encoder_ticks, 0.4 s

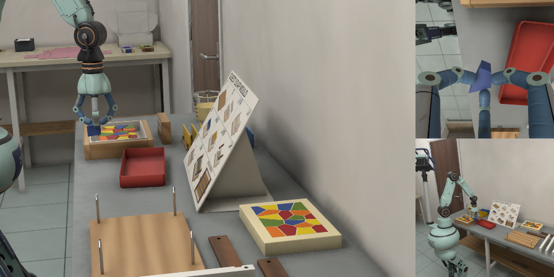R joints 22 13 132 2 31 11, 316 -139 132, -1 -2 -100, 83 -56 0, 23, tips 0 -21 133, 16 9 133, -17 9 132. Torso joints 308. Base. Camera 209 -2023 586, 21 94 -26, 97 -23 -3
2303,2192,3547,2065,2398,2168,23,0,-21,133,16,9,133,-17,9,132,308,0,0,2048

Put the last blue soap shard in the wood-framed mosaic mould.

2098,2181,3572,2037,2390,2276,8,0,-17,131,13,4,131,-14,6,130,308,0,0,2048
